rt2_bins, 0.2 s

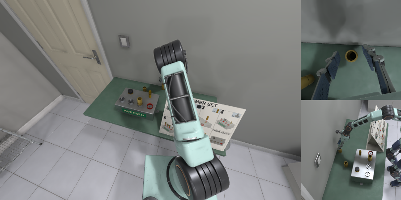R 743 36 105, 44 3 -90, 5 -100 0, 60. Camera -3 138 704, 65 3 -76, 4 -100 0

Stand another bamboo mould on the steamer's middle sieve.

0 127 129 124 127 128 128 144
